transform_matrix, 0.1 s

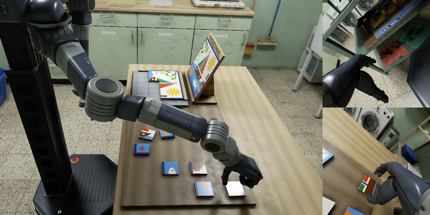R 661 -485 881, 0 0 -100, 100 3 0, 64, tips 15 7 124, 24 86 125, 6 86 125, -10 40 66, -21 40 59. L 104 289 506, 0 0 -100, -100 0 0, 96, tips 15 12 123, 21 -106 124, 4 -106 125, -13 -107 122, -28 -104 102. Base. Camera 363 -1002 1541, 7 81 -59, 100 -5 5
right matrix: -0.029 1.000 -0.001 0.661 1.000 0.029 0.002 -0.485 0.002 -0.001 -1.000 0.881; gripper: 0.064; thumb: 0.015 0.007 0.124; index: 0.024 0.086 0.125; middle: 0.006 0.086 0.125; ring: -0.010 0.040 0.066; little: -0.021 0.040 0.059
left matrix: 0.000 -1.000 -0.002 0.104 -1.000 0.000 0.001 0.289 -0.001 0.002 -1.000 0.506; gripper: 0.096; thumb: 0.015 0.012 0.123; index: 0.021 -0.106 0.124; middle: 0.004 -0.106 0.125; ring: -0.013 -0.107 0.122; little: -0.028 -0.104 0.102
base: 0.000 0.000 0.000

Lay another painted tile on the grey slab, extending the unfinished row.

right matrix: -0.029 1.000 -0.001 0.660 1.000 0.029 0.002 -0.483 0.002 -0.001 -1.000 0.870; thumb: 0.015 0.008 0.124; little: -0.022 0.040 0.058
left matrix: 0.000 -1.000 -0.002 0.104 -1.000 0.000 0.000 0.289 0.000 0.002 -1.000 0.506
